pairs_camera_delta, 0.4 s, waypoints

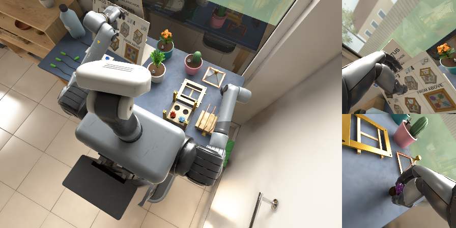R 343 -109 1152, 17 35 92, -36 -85 39, 31, tips 17 22 124, 26 69 125, 6 69 125, -13 40 66. L -272 -480 967, 0 -1 100, -34 94 1, 50, tips 17 -13 124, 27 -80 125, 6 -80 125, -13 -40 67. Base. Camera 1924, 3 -34 -94

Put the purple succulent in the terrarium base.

R: position x=-17 y=-10 z=-41 rotation rx=+0.1 ry=-1.3 rz=-3.6 grip=-20 thumb thumb_x=+1 thumb_y=+17 thumb_z=-4 index index_x=-1 index_y=-10 index_z=-2 middle middle_x=+0 middle_y=-9 middle_z=-3 ring ring_x=+0 ring_y=+0 ring_z=-5 | L: position x=+0 y=+0 z=+0 grip=-1 thumb thumb_x=+0 thumb_y=+0 thumb_z=+0 index index_x=+0 index_y=+0 index_z=+0 ring ring_x=+0 ring_y=+0 ring_z=+0 | base forward=+0 left=+0 turn_left=+0.0
